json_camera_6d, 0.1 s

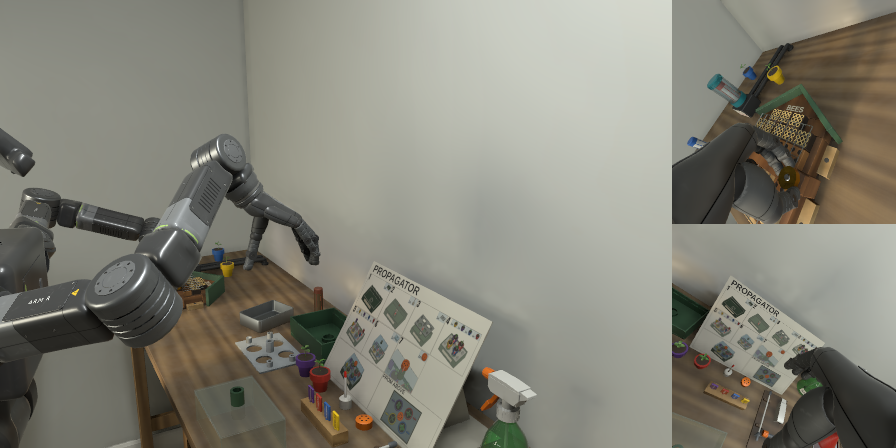R -104 67 1072, 1 97 25, 93 -10 35, 96, tips 15 -12 123, 21 106 124, 4 106 125, -13 107 122, -28 104 102. L -496 191 1810, 0 97 24, -13 24 -96, 20, tips 16 -28 123, 24 -63 125, 6 -62 125, -10 -40 63, -21 -39 57. Base. Camera 713, -1 -97 -25
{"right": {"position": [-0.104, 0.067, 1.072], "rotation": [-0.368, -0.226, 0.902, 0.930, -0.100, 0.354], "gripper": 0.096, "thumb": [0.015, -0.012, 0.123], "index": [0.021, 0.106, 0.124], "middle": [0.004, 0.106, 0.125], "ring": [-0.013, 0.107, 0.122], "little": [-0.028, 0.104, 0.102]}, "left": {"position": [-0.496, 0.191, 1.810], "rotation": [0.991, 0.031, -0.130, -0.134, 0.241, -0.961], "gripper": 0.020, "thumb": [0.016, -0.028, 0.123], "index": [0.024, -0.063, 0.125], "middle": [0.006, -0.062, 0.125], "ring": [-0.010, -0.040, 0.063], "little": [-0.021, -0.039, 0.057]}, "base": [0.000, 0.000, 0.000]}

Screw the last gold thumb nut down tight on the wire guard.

{"right": {"position": [-0.104, 0.067, 1.072], "rotation": [-0.368, -0.227, 0.902, 0.930, -0.100, 0.354], "gripper": 0.096, "thumb": [0.015, -0.012, 0.123], "index": [0.021, 0.106, 0.124], "middle": [0.004, 0.106, 0.125], "ring": [-0.013, 0.107, 0.122], "little": [-0.028, 0.104, 0.102]}, "left": {"position": [-0.496, 0.192, 1.809], "rotation": [0.829, 0.129, -0.543, -0.559, 0.202, -0.805], "gripper": 0.005, "thumb": [0.016, -0.037, 0.121], "index": [0.023, -0.055, 0.123], "middle": [0.006, -0.057, 0.123], "ring": [-0.010, -0.040, 0.061], "little": [-0.020, -0.039, 0.055]}, "base": [0.000, 0.000, 0.000]}
